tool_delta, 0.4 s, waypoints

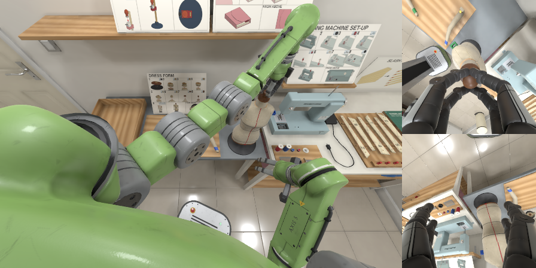R 300 560 170, 15 93 35, -92 0 40, 126, tips 18 -74 147, 18 74 147, -18 74 147, -18 -74 147. L 285 439 481, 0 100 0, 76 0 65, 0, tips 20 7 145, 18 -6 146, -18 -4 146, -18 8 147. Base. Camera 1660, 0 85 52, 100 0 0

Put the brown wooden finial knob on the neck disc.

R500500500t500500500i500500500m500500500r500500500 L501500501501500576511t499510502i500489501m500487501r500509500 B500500500
